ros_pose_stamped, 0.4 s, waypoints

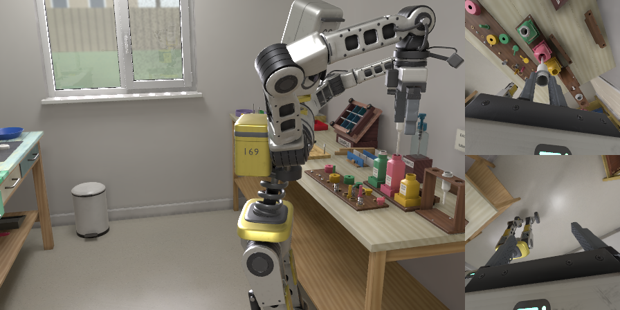R 302 -354 1331, 0 0 -100, 0 -100 0, 110. L 450 454 1198, 0 0 -100, 89 -46 0, 25. Base. Camera 105 -1325 1534, -18 94 -28, 98 18 -1
right_pose: {position: {x: 0.3016, y: -0.3543, z: 1.3306}, orientation: {x: -1.000, y: 0.001, z: 0.000, w: 0.000}}
right_gripper: {position: 0.1100}
left_pose: {position: {x: 0.4500, y: 0.4538, z: 1.1978}, orientation: {x: -0.854, y: -0.521, z: -0.001, w: 0.001}}
left_gripper: {position: 0.0248}
base: {forward: 0.0000, left: 0.0000, turn_left: 0.000}

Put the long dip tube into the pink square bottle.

right_pose: {position: {x: 0.3018, y: -0.3537, z: 1.3307}, orientation: {x: -1.000, y: 0.001, z: 0.000, w: 0.000}}
left_pose: {position: {x: 0.4501, y: 0.4545, z: 1.0997}, orientation: {x: -0.854, y: -0.521, z: 0.000, w: 0.000}}
left_gripper: {position: 0.0218}
